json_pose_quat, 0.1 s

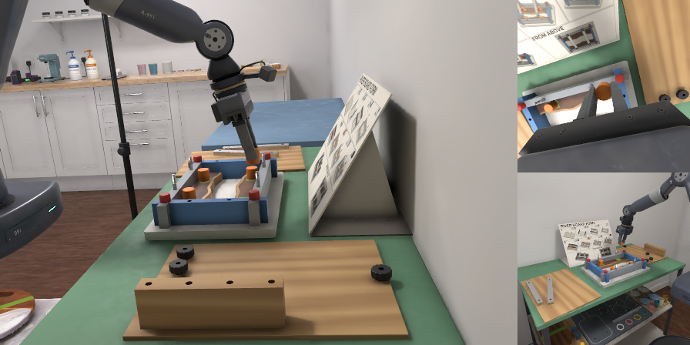R 610 107 155, 25 0 -97, 1 -100 0, 26. Base. Camera 736 -790 379, -12 95 -28, 99 11 -7
{"arm": {"position": [0.610, 0.107, 0.155], "rotation": [0.000, -0.992, -0.005, -0.126], "gripper": 0.026}, "base": [0.000, 0.000, 0.000]}

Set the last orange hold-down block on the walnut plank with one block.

{"arm": {"position": [0.588, 0.137, 0.137], "rotation": [0.002, -0.992, -0.005, -0.124], "gripper": 0.000}}
